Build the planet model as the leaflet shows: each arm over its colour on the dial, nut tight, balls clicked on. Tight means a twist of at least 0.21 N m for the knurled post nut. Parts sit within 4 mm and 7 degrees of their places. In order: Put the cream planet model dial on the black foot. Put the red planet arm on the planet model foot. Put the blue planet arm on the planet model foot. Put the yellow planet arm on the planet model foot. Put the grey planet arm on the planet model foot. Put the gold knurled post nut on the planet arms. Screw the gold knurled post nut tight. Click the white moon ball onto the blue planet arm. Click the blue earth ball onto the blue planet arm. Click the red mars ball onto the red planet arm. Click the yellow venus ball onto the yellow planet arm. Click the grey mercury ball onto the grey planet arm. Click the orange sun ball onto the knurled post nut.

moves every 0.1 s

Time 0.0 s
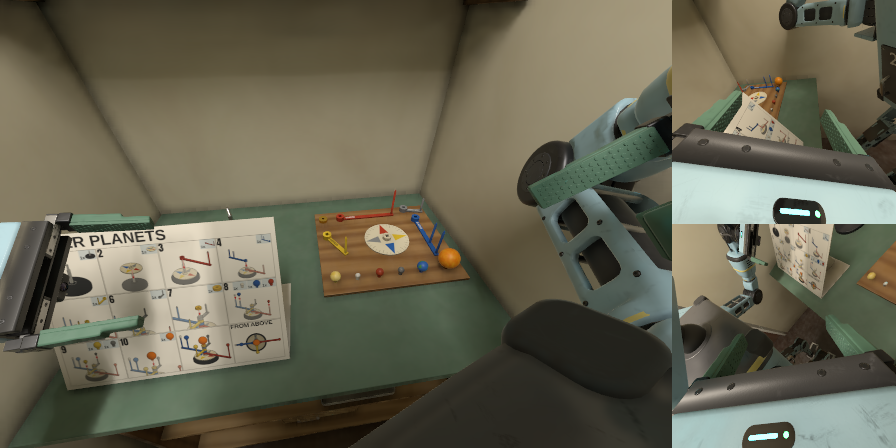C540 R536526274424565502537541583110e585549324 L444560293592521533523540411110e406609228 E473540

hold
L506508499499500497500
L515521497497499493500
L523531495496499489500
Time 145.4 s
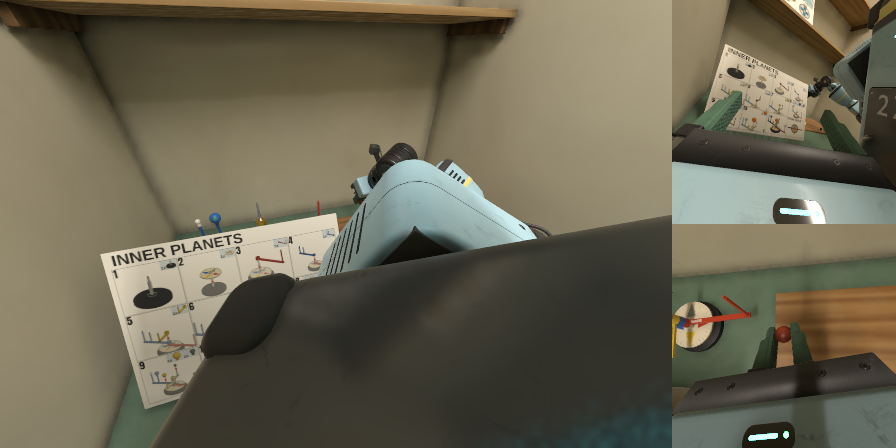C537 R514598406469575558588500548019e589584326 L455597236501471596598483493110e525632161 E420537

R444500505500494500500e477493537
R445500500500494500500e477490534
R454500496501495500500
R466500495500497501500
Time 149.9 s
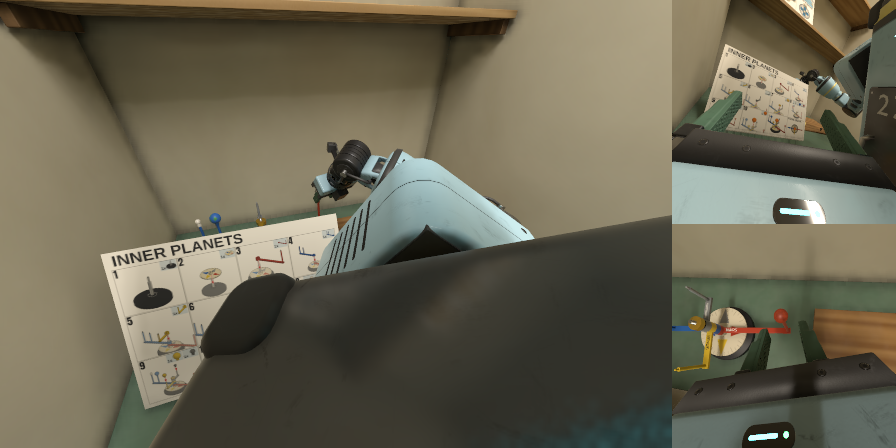C537 R491597406462575554581499558040e577580343 L455597236501471596598482493110e525632161 E420537

R541493469499487500500
R541497468499485500500
R539499465499484500500
R537501462499484501500
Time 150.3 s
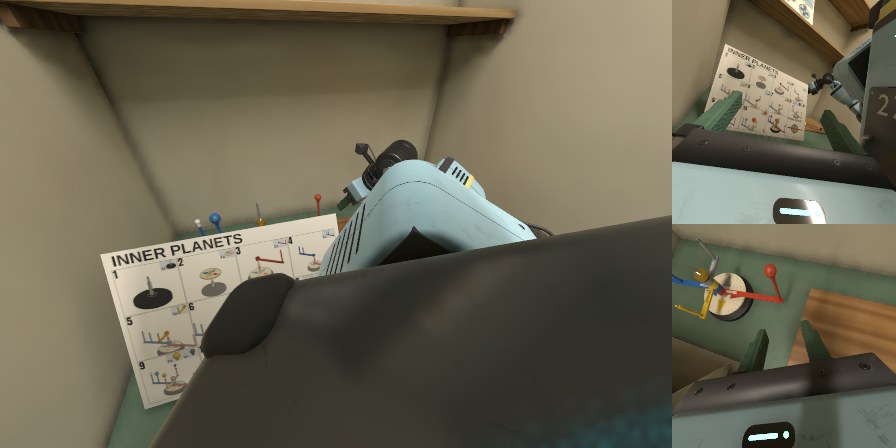C537 R508595392452575545567499574046e591584323 L455597236502471596598483493110e525632161 E420537

R533506459499484501500
R529514459499485500500
R522527464499487500500
R515540472499490500500
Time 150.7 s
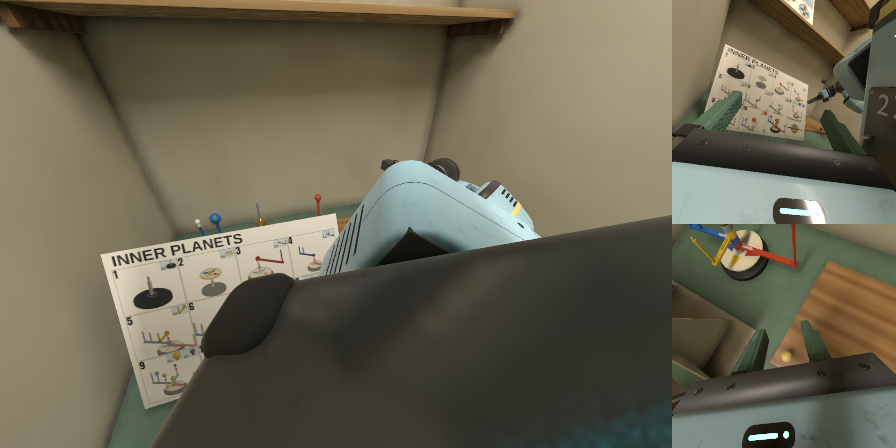C537 R521601376443575533550500586046e597588301 L455597236502471596598483493110e525632162 E420537

R509548481499493500500
R506550488500496500500
R503543494
R501532497
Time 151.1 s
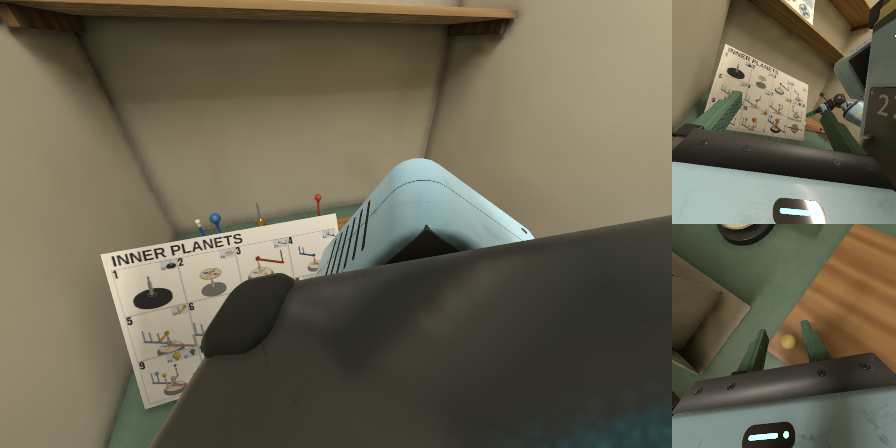C537 R524621370441575530544500590046e594597288 L455597236501471596598483493110e525632161 E420537

R500517499
R500506500
hold
hold
hold
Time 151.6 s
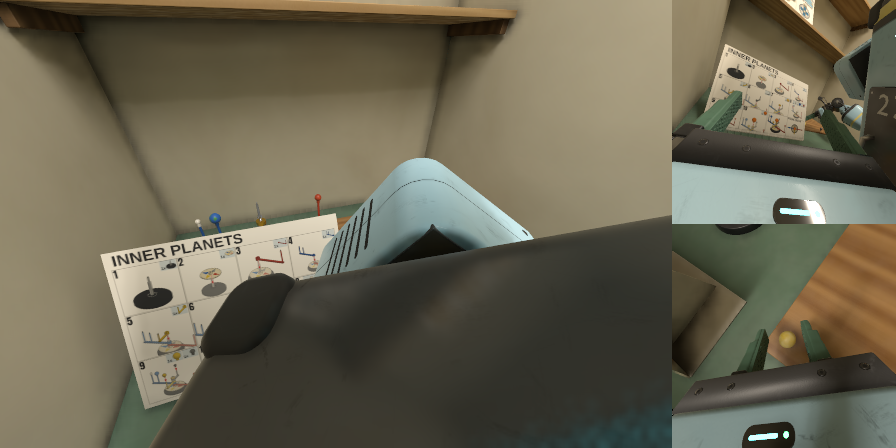C537 R524625370441575530545500589046e593598287 L455597236501471596598483493110e525632161 E420537

R501510500499500500500
R501520499
R501523499
R501520499
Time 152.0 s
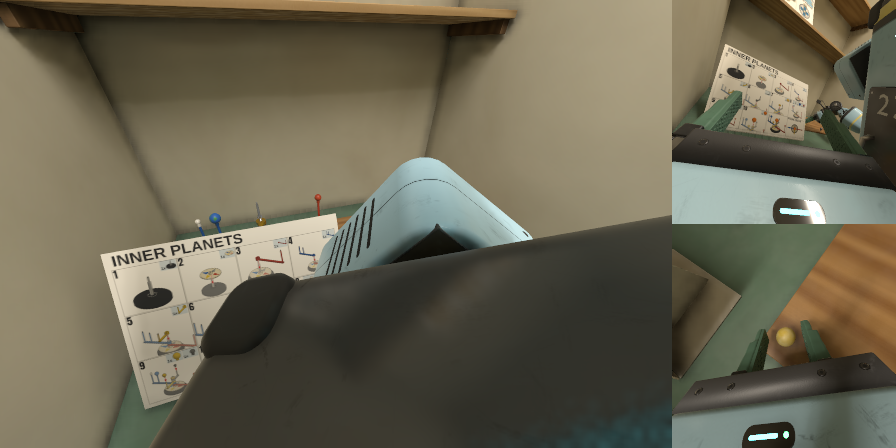C537 R524632370441575529545500589046e591601285 L455597236501471596598482493110e525632161 E420537

R501512499
hold
hold
R500499500500500500460
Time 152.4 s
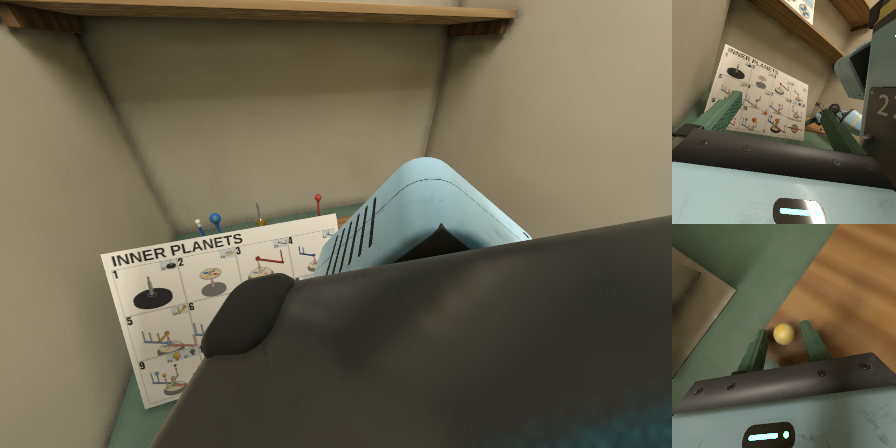C537 R524635370441575529545500589046e591602284 L455597236501471596598483493110e525632161 E420537

R500500500500500500460
R500500500500500500460e498503501
hold
R500497500
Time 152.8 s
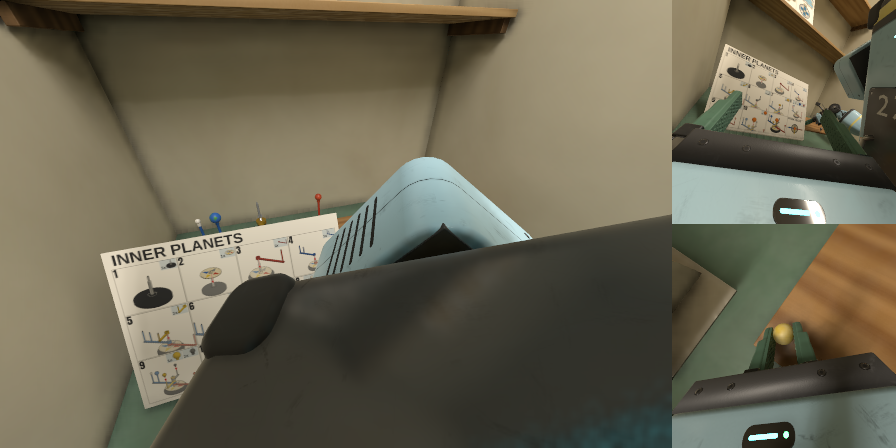C537 R525635370441575529545500589025e591602284 L455596236501471596598482493110e525632161 E420537

R500485501
R500471501
R499458501
R498449502500499500500
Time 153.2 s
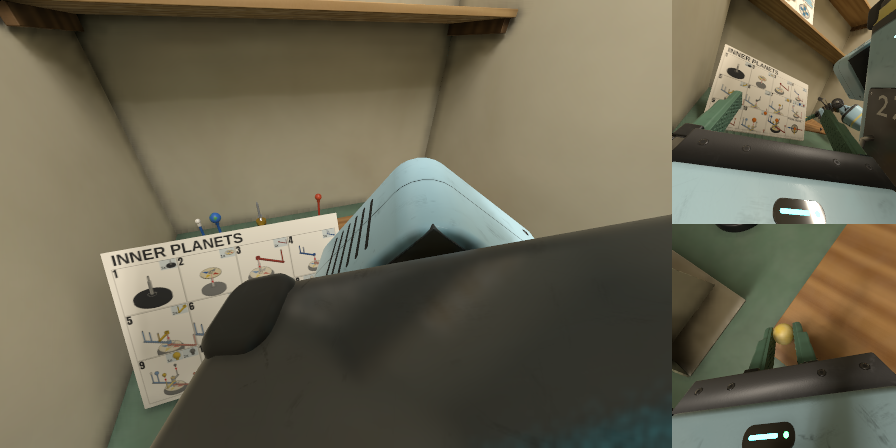C537 R525623370441575529545500589025e594597287 L455596236501471596598483493110e525632161 E420537

R495446503500498500500
R490446504500497500500
R484448505500495501500
R478451507500492501500
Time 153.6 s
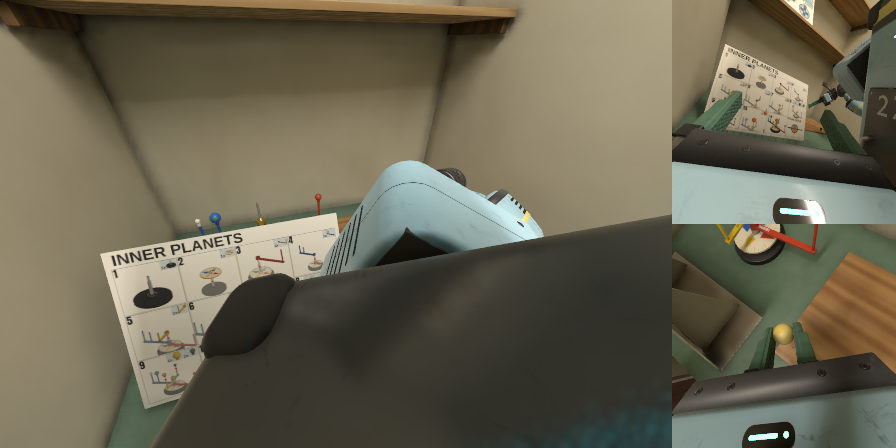C537 R521600371440576526540500592025e598586300 L455596236501471596598483493110e525632161 E420537

R468459510500489501500e493482551
R459469511500486500500
R451482510500484500500
R447492509500482500500
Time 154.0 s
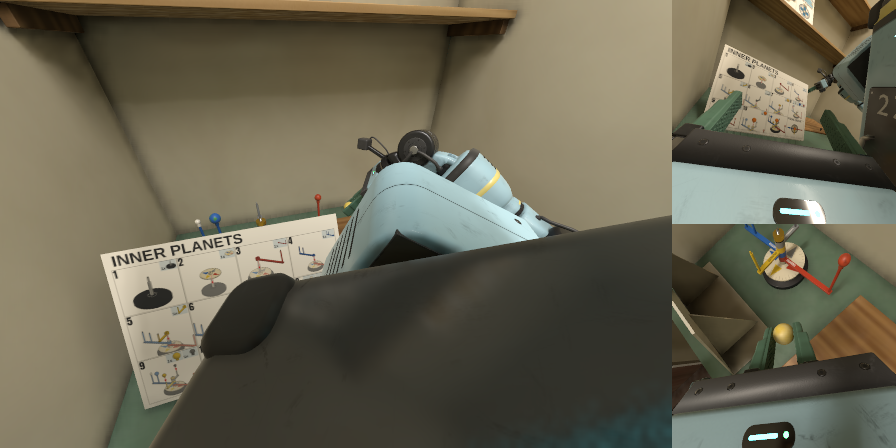C537 R504586375436576513521501598025e593579323 L455597236501471596598483493110e525632161 E420537

R446498507500481501500
R446500504500482501500
R446501501500482500500
R446503499501482500500
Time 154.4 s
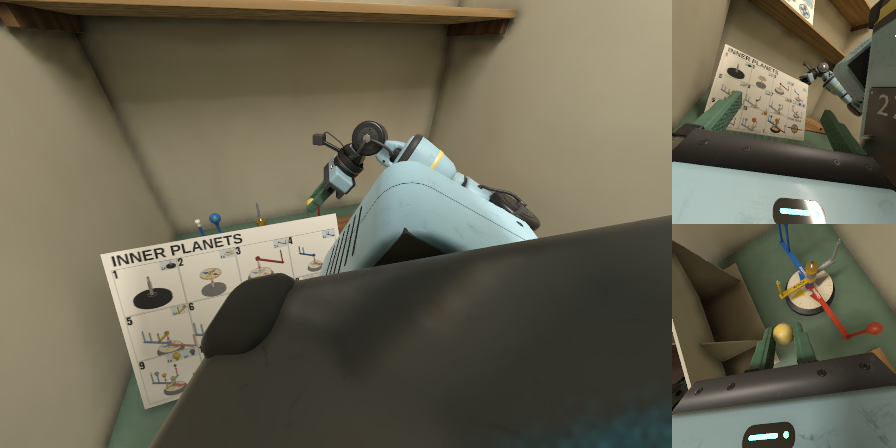C537 R480586376435576494492501600025e578574344 L455597236501471596598482493110e525632161 E420537

R447509497501482501500
R452516496500484501500e465486528
R468522497500489500500
R485525498500494500500
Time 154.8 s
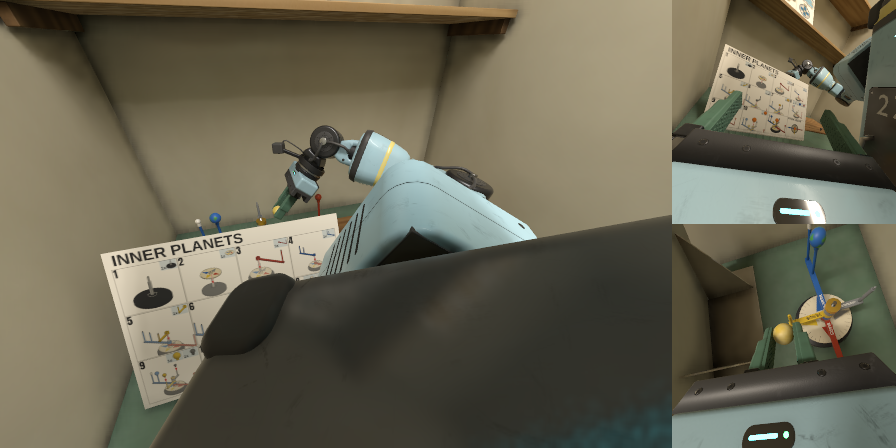C537 R460592375438576479469501595025e564568356 L455597236501471596598482493110e525632161 E420537

R496516499
R500506500
hold
hold
hold
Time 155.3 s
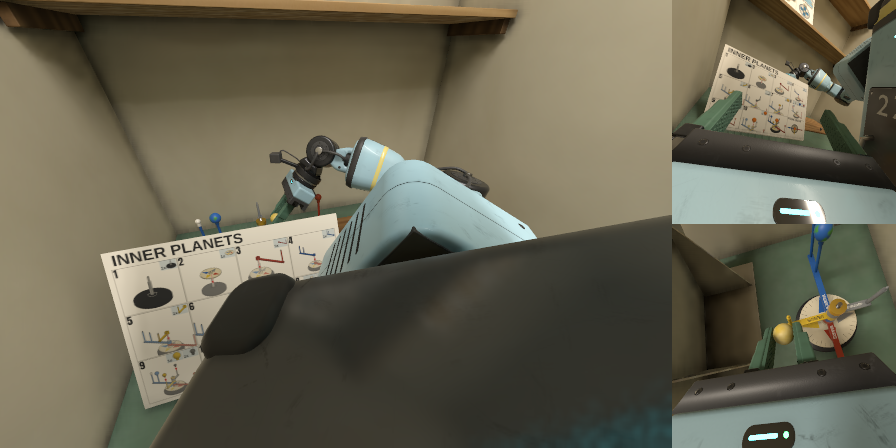C537 R459596375438575478468501595025e563569357 L455597236501471596598483493110e525632161 E420537

hold
hold
R492503499
R484506498501500500500
R480507498
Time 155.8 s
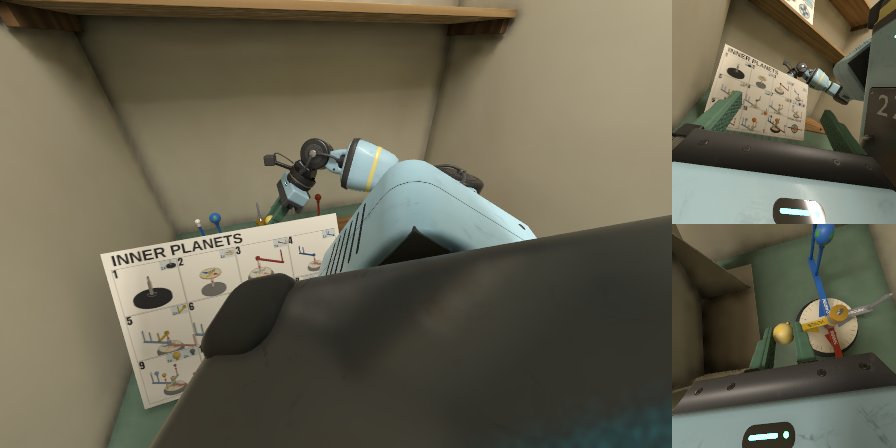C537 R454598374438575479468500595025e561568358 L455597236501471596598483493110e525632161 E420537

R482507499
R488507499
R495507499
R498507500
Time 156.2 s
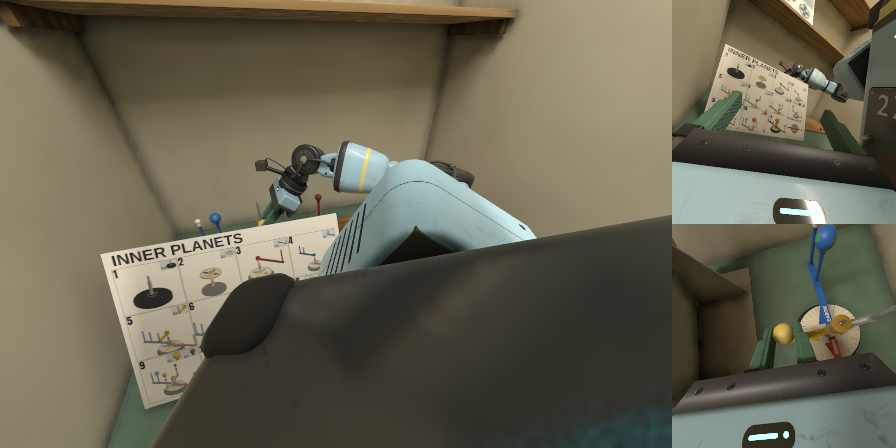C537 R450601374438575479468500595025e557566360 L455597236501471596598483493110e525632161 E420537

R500509500
R500510500
R501513500
R501514500
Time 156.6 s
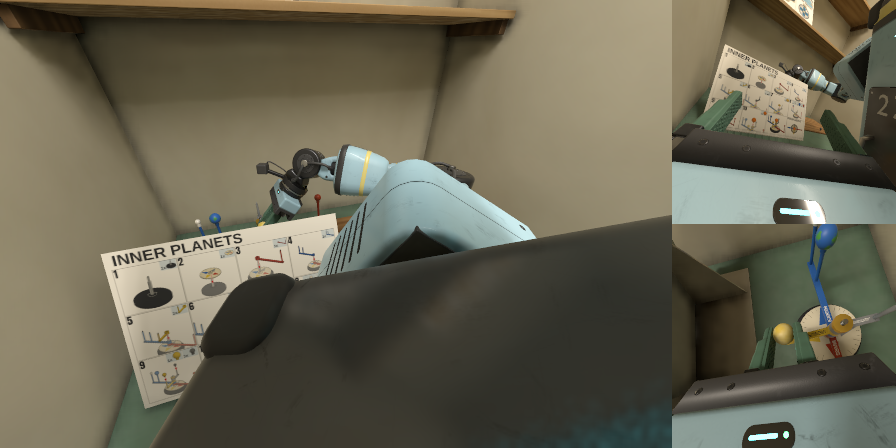C537 R449602374436574479468499595025e557567360 L455597237501471596598483493110e525632162 E420537

hold
hold
R500509500
R500505500
R500501500
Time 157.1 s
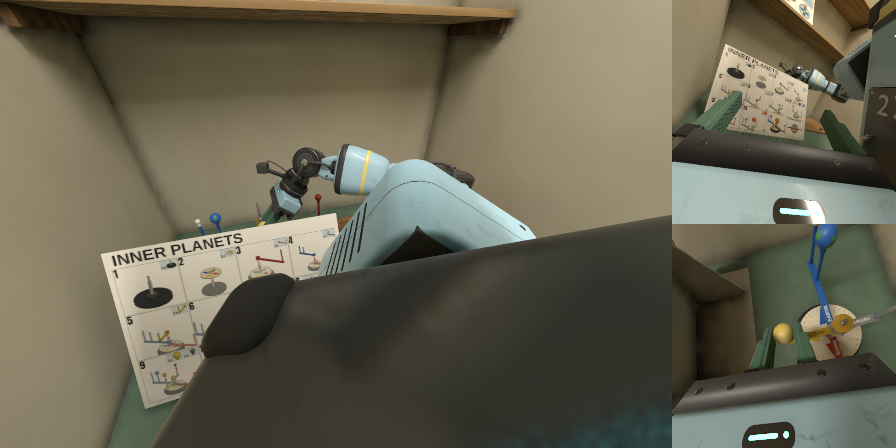C537 R450602374437575479468500595025e558567360 L455597236501471596598482493110e525632162 E420537

R500498500
R500497500
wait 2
R500498500
R500500500500500500521
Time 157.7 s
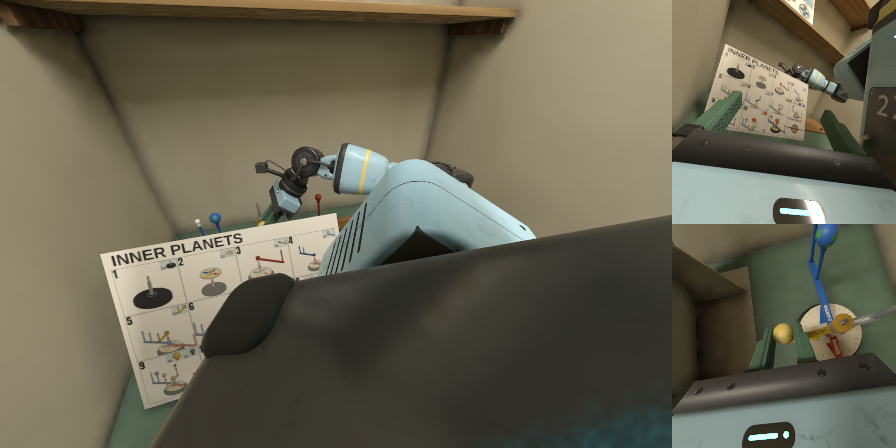C537 R450602374438575479468500595025e557567360 L455596236501471596598483493110e525632161 E420537

hold
hold
hold
R502499501
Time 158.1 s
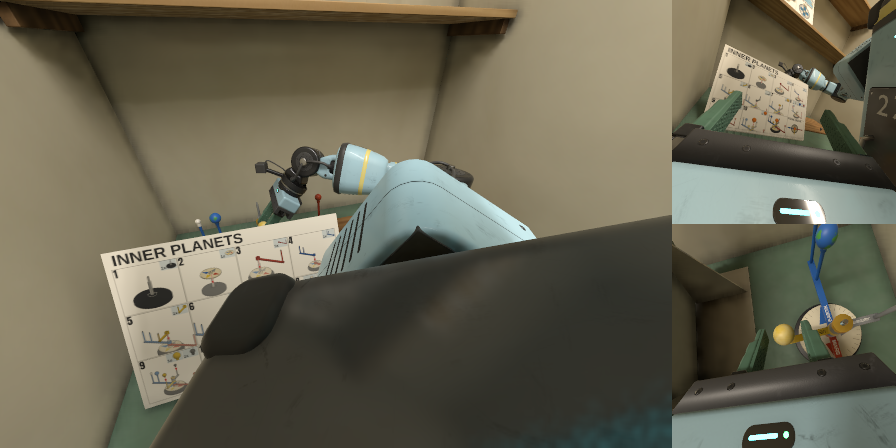C537 R450601374438575479468500595046e557567360 L455597236501471596598483493110e525632161 E420537

R509487503e507499497
R518475506500501500500e512502494
R531473506500505500500e520508488
R540476507500510500490e530510481
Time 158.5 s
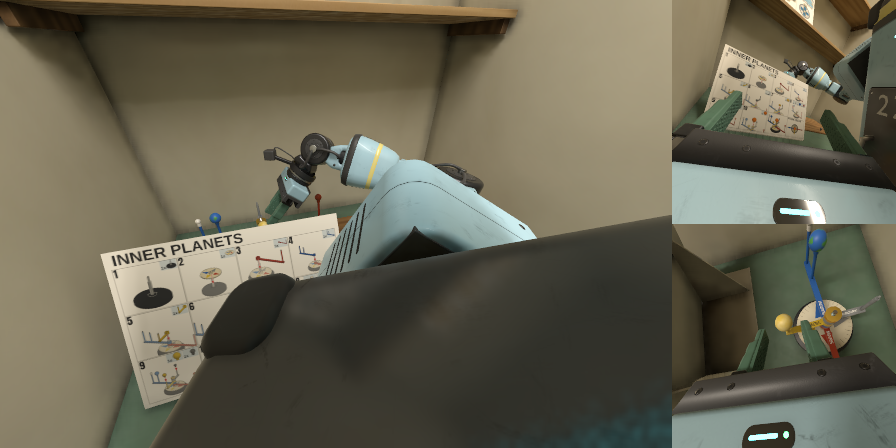C537 R458593376437575481471500596046e563568357 L455597236501471596598482493110e525632161 E420537

R545482507500515500500
R547489505500518500500
R546495504500518500500
R545497504500518500500
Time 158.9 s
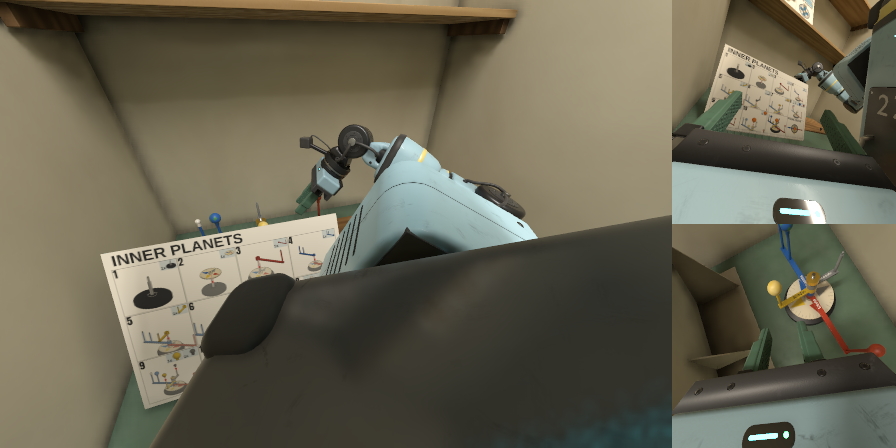C537 R478588378434575498496499600036e578574345 L455597236502471596598483493110e525632161 E420537

R544498504500518500500
R543499503500518500500
R543500503500518499500
R543500503500518499500
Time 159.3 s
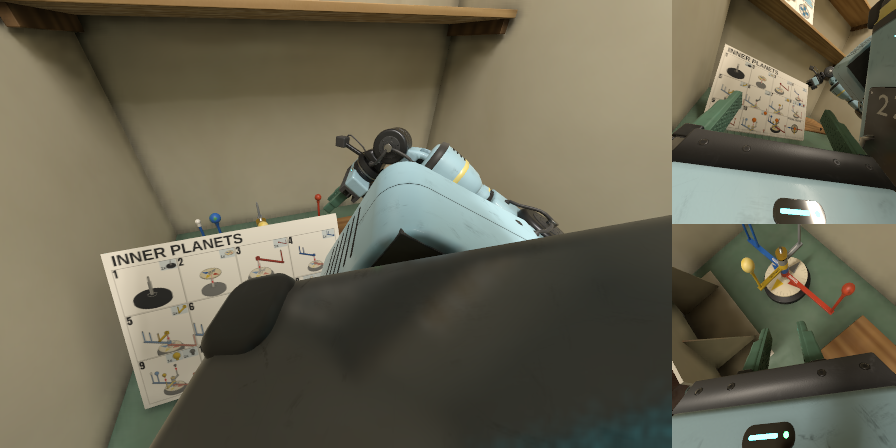C537 R497587380436575516523499597036e589578330 L455597236502471596598483493110e525632161 E420537

R543500503500518500500e520500465
R544500503500518500500e518501464
R544499502500518500500
R544500502500518500500
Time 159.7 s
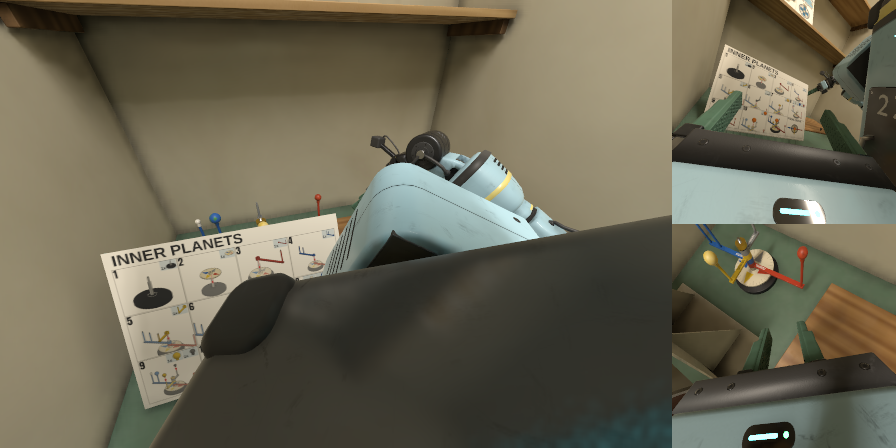C537 R516587382442575533549500587036e597579314 L455597236502471596598483493110e525632161 E420537

R544501502500518500500
R545500503500518499500
R545502503500518499500
R545505502500518500500
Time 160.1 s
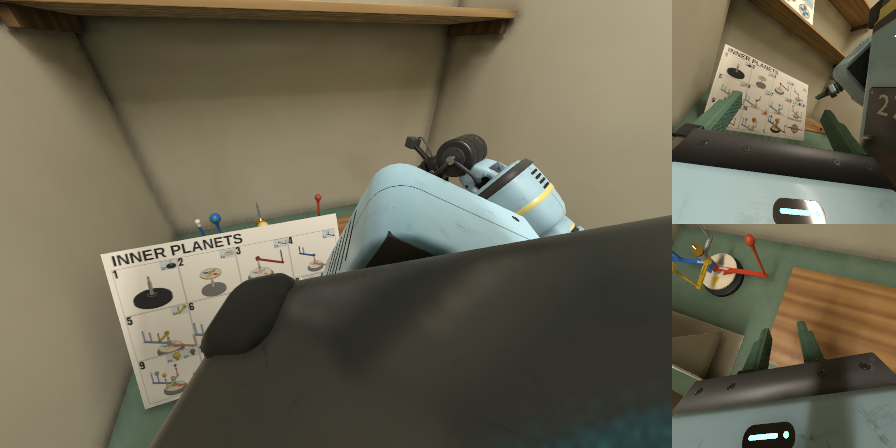C537 R536588383454575547571500571036e601580300 L455597236501471596598483493110e525632161 E420537

R545510502500518500500
R545515501500518500500
R543523501500518500500
R541531501500517499500
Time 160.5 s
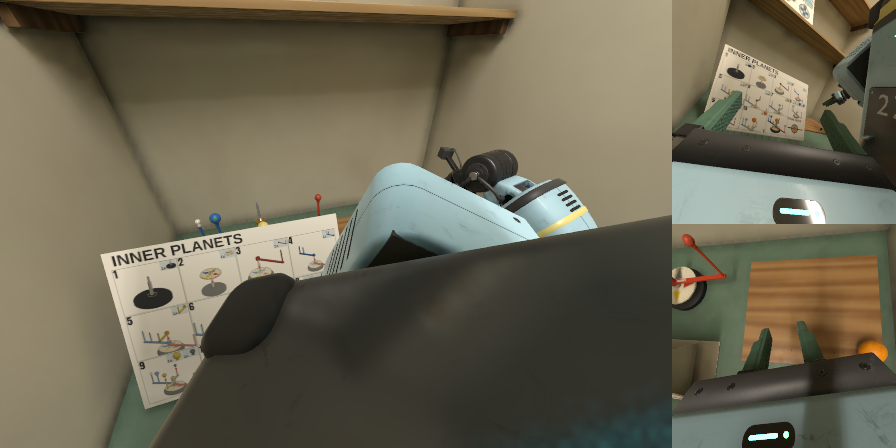C537 R555594384468575558587500549036e601583287 L455597236501471596598483493110e525632161 E420537

R534540500500513499500
R527546500500510500500e487525480
R518549500500507500500e484528484
R510550499500504499500
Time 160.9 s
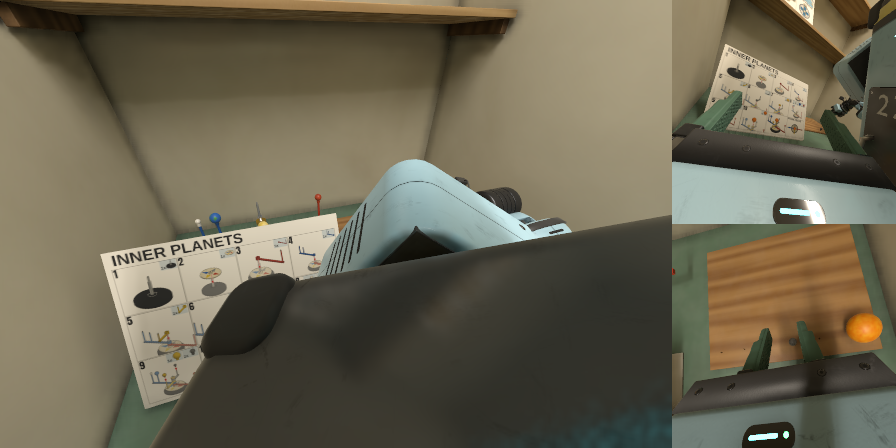C537 R567613384477575562594500534036e596593278 L455597236501471596598482493110e525632161 E420537

R504543499500502499500
R501532499
R500517499
R500505500
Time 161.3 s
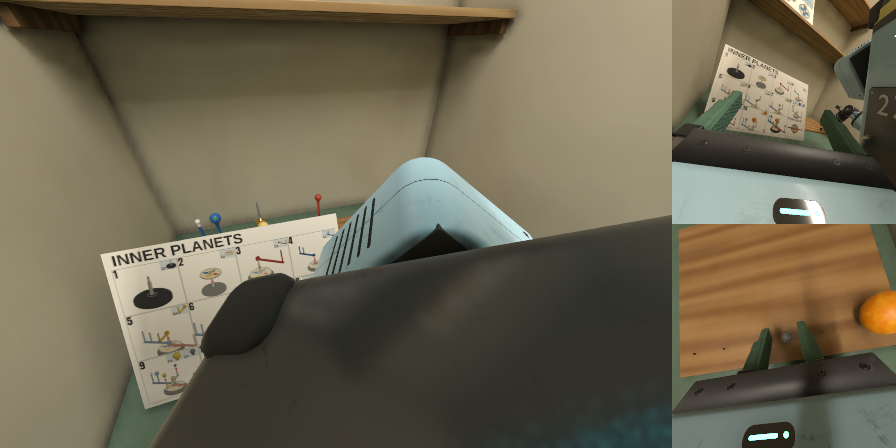C537 R568627384479575563595500532036e591600274 L455597236501471596598483493110e525632161 E420537

hold
hold
hold
R500508500
R499517500
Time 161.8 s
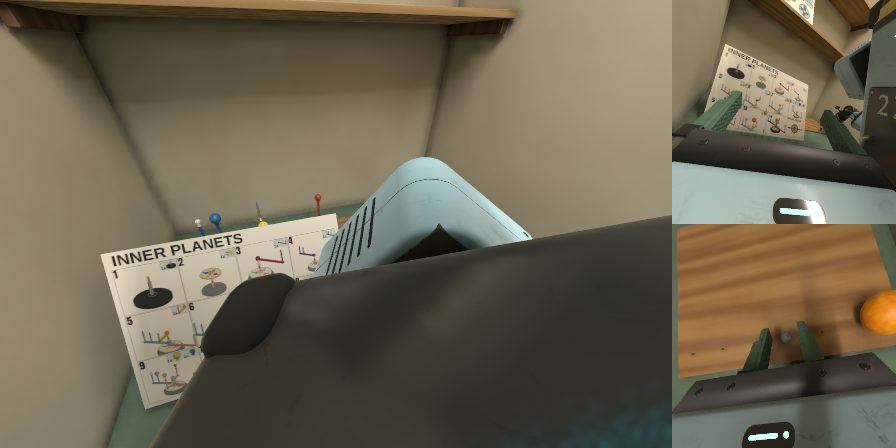C537 R568629385479575563595500532036e591600274 L455597236501471596598483493110e525632161 E420537

R499520501
R499517501
R500510500
R500503500
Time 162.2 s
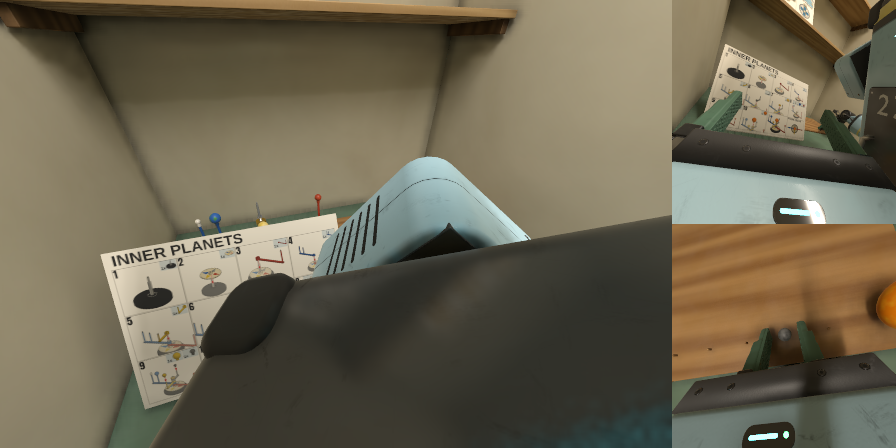C537 R568636385479575563595500532036e589603274 L455597236501471596598482493110e525632161 E420537

hold
R500500500499500501464
hold
R500500500500500500500
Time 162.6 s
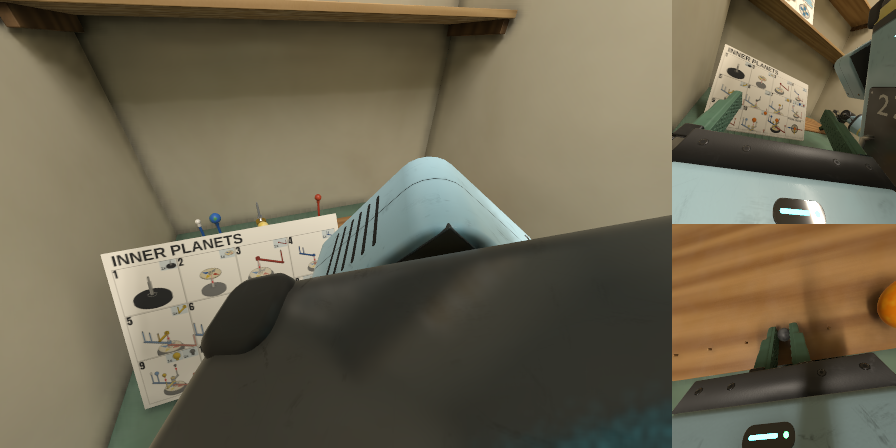C537 R568636385478575562595501532016e589603274 L455597236501471596598483493110e525632161 E420537

hold
R500497500
R500485501
R499470501
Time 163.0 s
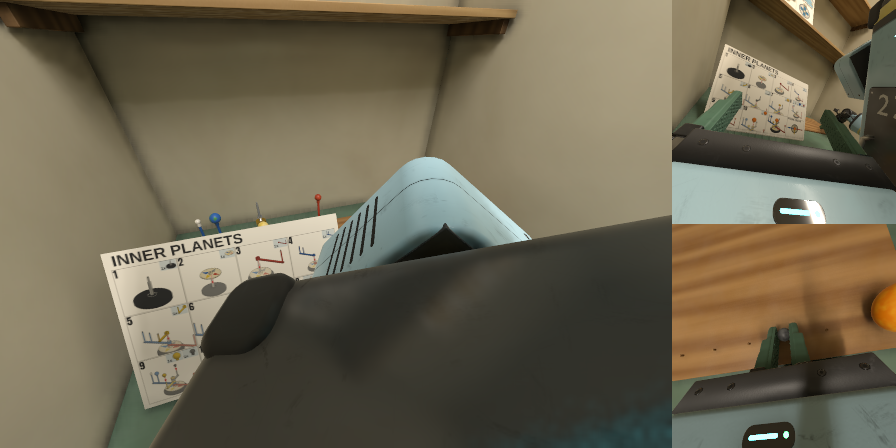C537 R568631385479575562595500532016e590602274 L455597236501471596598483493110e525632161 E420537

R496457501e512485508
R492450502500499500500e514482513
R481449505500497500500
R471454507500495500500
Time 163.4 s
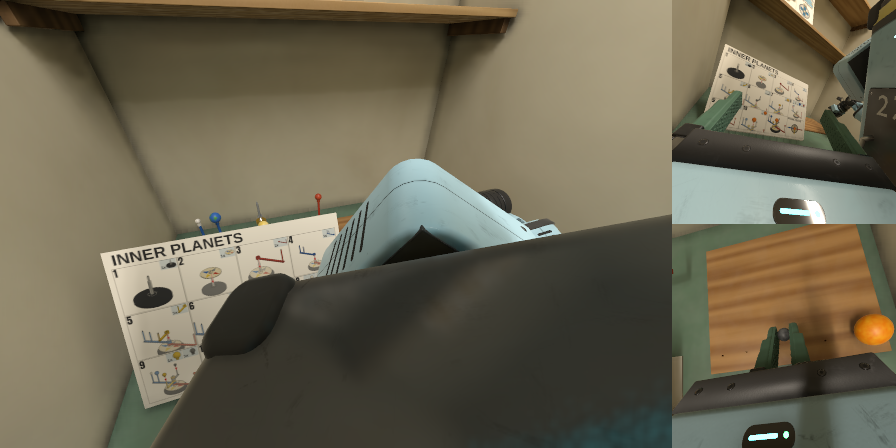C537 R562610386477575561594500535016e596593280 L455596236501471596598483493110e525632161 E420537

R461462509500493500500
R454471510500491500500
R449479510500490501500
R446486510500490501500
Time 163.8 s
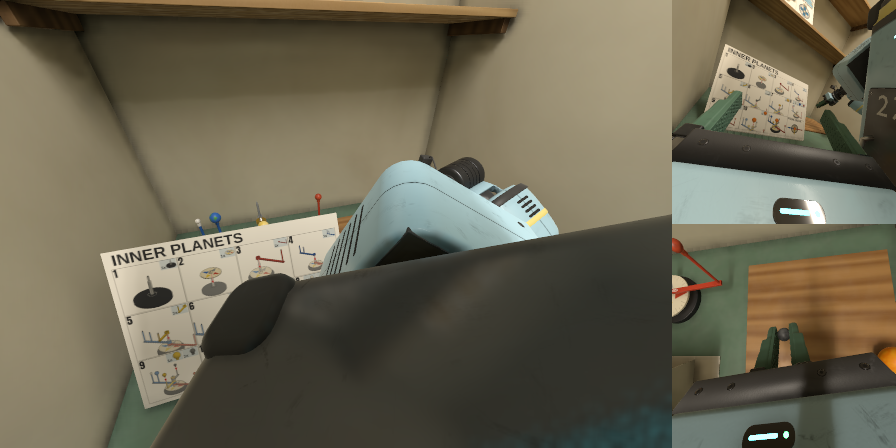C537 R542598390469576558588501547016e598587296 L455596236501471596598483493110e525632161 E420537

R445492511500490500500
R444496511501490500500
R444498510501490500500
R444499510500490500500
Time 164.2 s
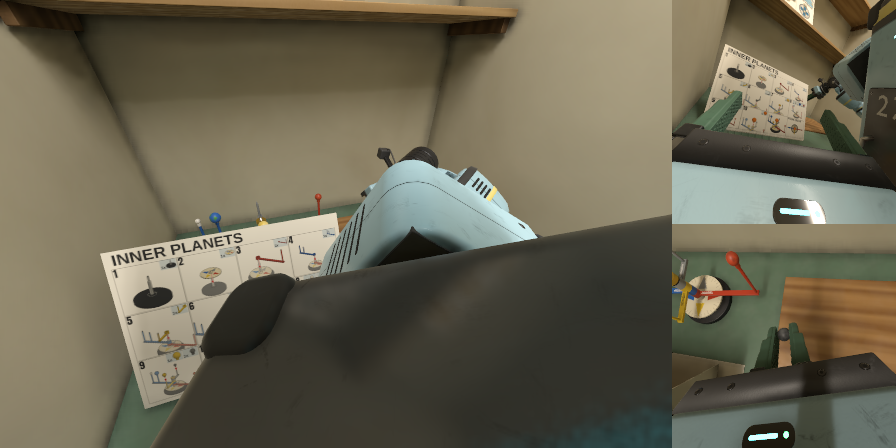C537 R517597394461575553580500560016e594586316 L455596236501471596598483493110e525632161 E420537

R445500510500490500500
R444501510500490501500
R444501510500490501500
R445500510500490500500
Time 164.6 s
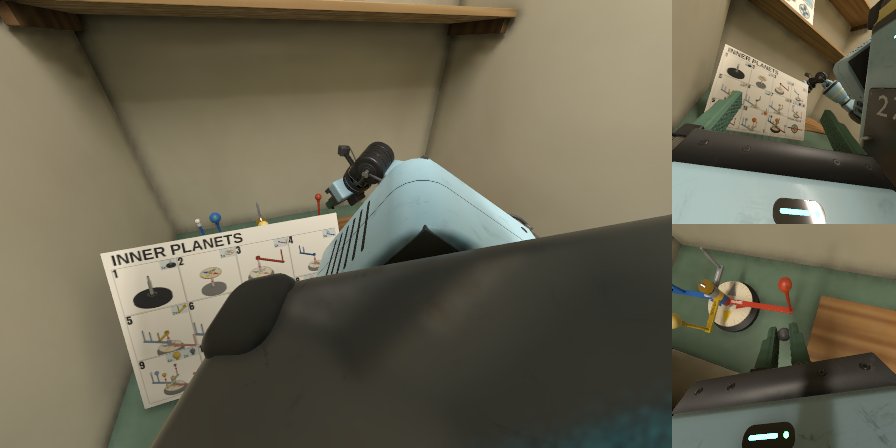C537 R493597398453575546570500572016e583583335 L455596236501471596598483493110e525632161 E420537

R445500510500490500500
R444500510500490500500
R444500509500489500500
R445500509500489501500e465480531
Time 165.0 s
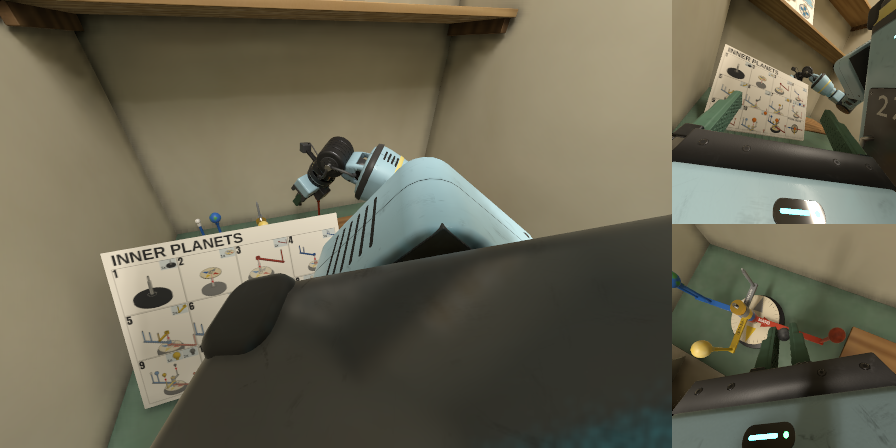C537 R468597402447576537557500582016e568578351 L455596236501471596598482493110e525632161 E420537

R446500510501490501500e464477528
R447501509501490500500
R455500508500492500500
R467500506500494501500
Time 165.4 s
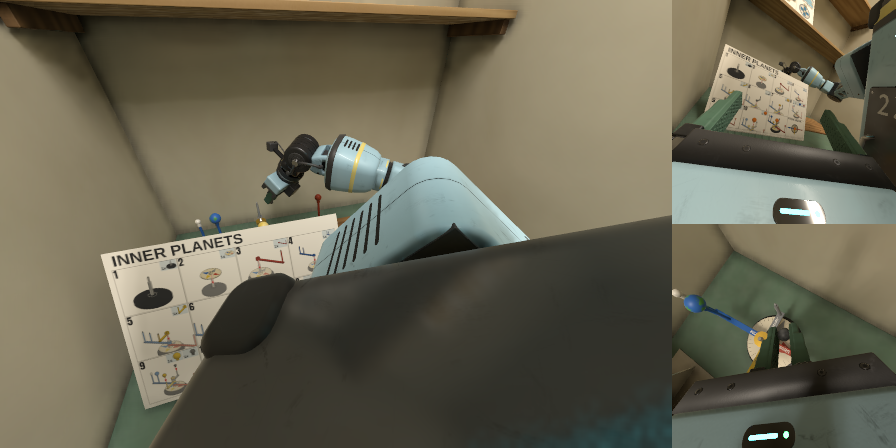C537 R447597406442576530546500589016e552568362 L455597236501471596598482493110e525632161 E420537

R482499503
hold
R500500500500500500500
hold
hold
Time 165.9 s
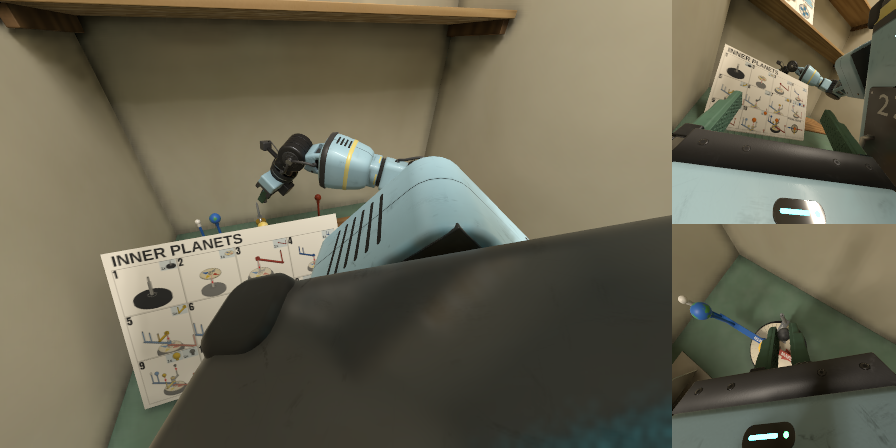C537 R444597406441575529545500589016e549566364 L455597236501471596598483493110e525632161 E420537

hold
hold
R493501504
R485503508
R481503509
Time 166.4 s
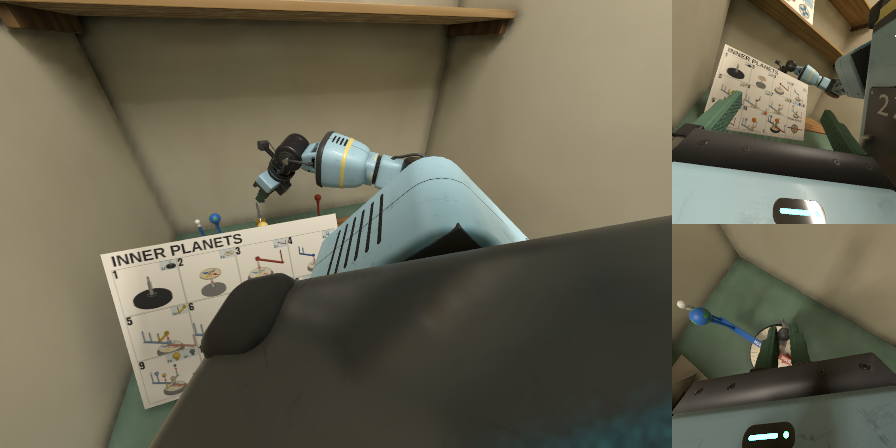C537 R441598408441575529545500589016e545564365 L455597236501471596598483493110e525632161 E420537

R483503508
R489503505
R495505502
R498507501
